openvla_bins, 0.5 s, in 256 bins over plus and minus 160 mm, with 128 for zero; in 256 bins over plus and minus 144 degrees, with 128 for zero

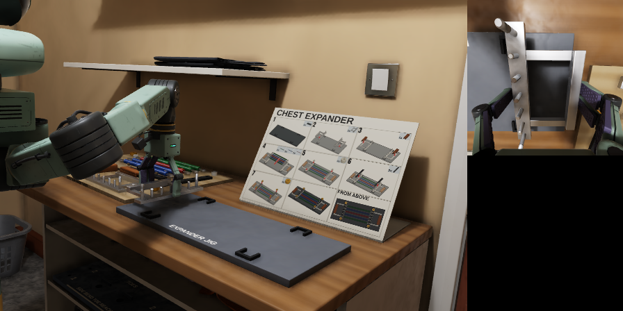R -188 87 1096, -6 98 19, -75 -17 64, 107. Base. Camera 354, 5 -98 -19

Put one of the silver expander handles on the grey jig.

144 138 129 128 128 128 202 128 128 128
